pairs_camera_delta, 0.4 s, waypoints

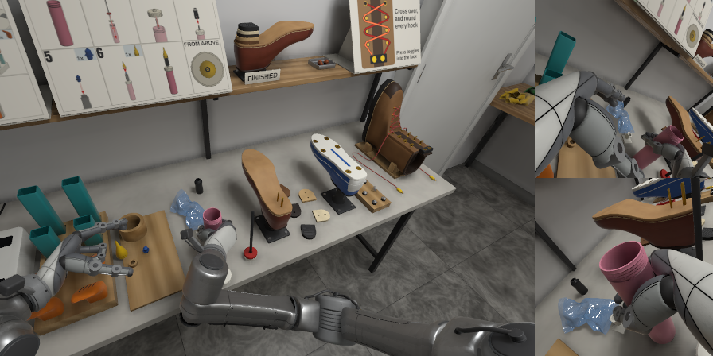R -172 137 770, -62 -4 79, 75 -35 57, 3, tips 17 40 132, 24 59 133, 6 60 133, -12 72 131. L -309 145 588, 81 1 58, 45 63 -64, 104, tips 9 10 133, 26 -112 135, 7 -112 135, -11 -43 71. Base. Camera 713, 7 -74 -67

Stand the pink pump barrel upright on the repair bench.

R: position x=+0 y=+0 z=+0 rotation rx=+0.0 ry=+0.0 rz=+0.0 grip=+22 thumb thumb_x=-3 thumb_y=-14 thumb_z=+2 index index_x=+0 index_y=+15 index_z=+1 middle middle_x=+0 middle_y=+14 middle_z=+1 ring ring_x=+0 ring_y=+9 ring_z=+0 | L: position x=+0 y=+0 z=+0 thumb thumb_x=+0 thumb_y=+0 thumb_z=+0 index index_x=+0 index_y=+0 index_z=+0 middle middle_x=+0 middle_y=+0 middle_z=+0 ring ring_x=+0 ring_y=+0 ring_z=+0 | base forward=+0 left=-1 turn_left=+0.0
